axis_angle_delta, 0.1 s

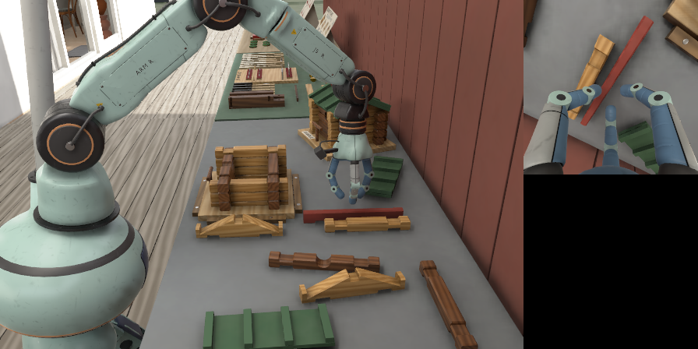R 538 -113 65, -7 -13 -99, 42 90 -15, 32, tips 0 -24 147, 21 12 147, -21 12 147. Base. Camera -27 -947 604, 34 83 -43, 92 -40 -5

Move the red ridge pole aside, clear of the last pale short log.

position: 0.3 -0.4 -0.2; rotation: -0.96 -0.29 -0.02 0.7; gripper: 3.2; thumb: 0.0 0.0 0.0; index: 0.0 0.0 0.0; middle: 0.1 0.0 0.0
base: 0.0 0.0 0.0
